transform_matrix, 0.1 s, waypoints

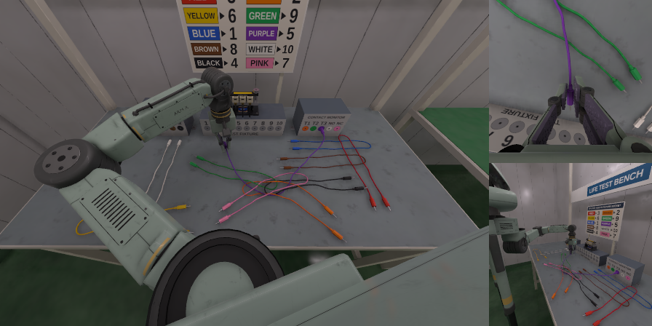R 682 -92 63, 0 0 -100, 4 100 0, 11. Base. Head -18 52. Camera 228 -23 528, 59 -19 -79, -31 -95 0
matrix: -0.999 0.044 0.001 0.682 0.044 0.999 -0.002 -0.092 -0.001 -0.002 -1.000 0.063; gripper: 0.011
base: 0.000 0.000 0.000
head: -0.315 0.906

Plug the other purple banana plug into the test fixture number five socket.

matrix: -0.993 0.119 0.000 0.691 0.119 0.993 -0.002 -0.125 0.000 -0.002 -1.000 0.087; gripper: 0.000
head: -0.311 0.905
